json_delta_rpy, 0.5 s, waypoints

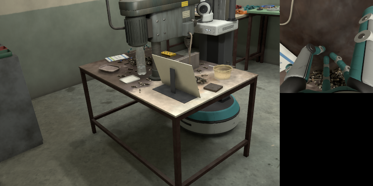R 409 -470 40, 0 0 -100, 11 99 0, 21, tips 0 -19 147, 113 -37 129, 10 15 147, -11 15 147, -111 -36 131. Base. Camera 1808 1488 728, -51 -75 -42, -80 60 -9

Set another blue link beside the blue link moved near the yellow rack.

{"arm": {"position": {"x": 177.5, "y": -0.4, "z": 0.5}, "rotation": {"roll": 0.0, "pitch": -0.3, "yaw": 8.3}, "thumb": {"thumb_x": 0.0, "thumb_y": -0.1, "thumb_z": 0.0}, "index": {"index_x": 0.0, "index_y": 0.0, "index_z": 0.2}, "middle": {"middle_x": 0.1, "middle_y": 0.3, "middle_z": 0.2}, "ring": {"ring_x": -0.5, "ring_y": 0.4, "ring_z": 0.4}, "little": {"little_x": -1.8, "little_y": -0.7, "little_z": -1.2}}, "base": {"forward": -0.2, "left": 0.1, "turn_left": 0.0}}
